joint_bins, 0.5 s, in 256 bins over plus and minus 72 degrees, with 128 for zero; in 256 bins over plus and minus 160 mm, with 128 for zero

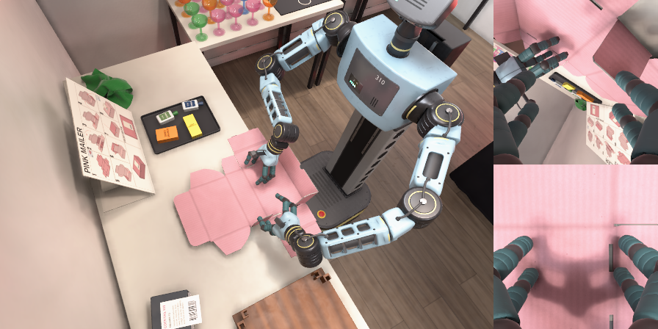R joints 54 22 -76 99 -150 87 -14, 506 -37 846, 47 -4 -88, -7 -100 0, 80, tips 19 -48 131, 19 48 131, -19 48 131, -19 -48 131. L joints 81 41 -97 59 -33 72 30, 562 156 938, -8 -80 -59, 84 26 -47, 75, tips 19 45 131, 19 -46 131, -19 -48 131, -19 47 131. Torso joints 698. Base. Camera 836 417 1886, -26 -42 -87, -86 50 2

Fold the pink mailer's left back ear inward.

128 128 128 128 128 128 128 184 128 128 128 128 128 128 128 128 128 128 129 128 119 108 128 98 131 131 136 172 128 128 128 128 128 128 128 129 128 128 127 128 128 128 128 128
